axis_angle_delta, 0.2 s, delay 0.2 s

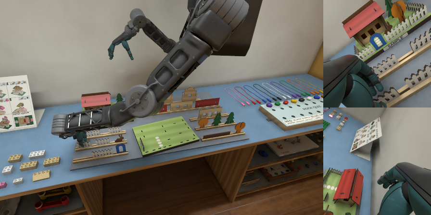R 459 -160 356, 0 0 -100, 100 0 0, 96, tips 15 -12 123, 21 106 124, 4 106 125, -13 107 122. L 586 202 60, 0 0 -100, -32 95 0, 20, tips 15 -30 124, 23 -64 125, 6 -64 125, -10 -40 67. Base. Camera 149 807 705, 7 -82 -57, -100 -9 0

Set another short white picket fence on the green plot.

right position: 0.0 0.0 0.0; rotation: 0.91 0.42 -0.05 0.1
left position: -0.1 0.0 -0.7; rotation: 0.54 -0.61 -0.57 0.2; gripper: 2.0; thumb: 0.0 0.0 0.0; index: 0.0 0.0 0.0; middle: 0.0 0.0 0.0; ring: 0.0 0.0 0.0
base: 0.0 0.0 0.0
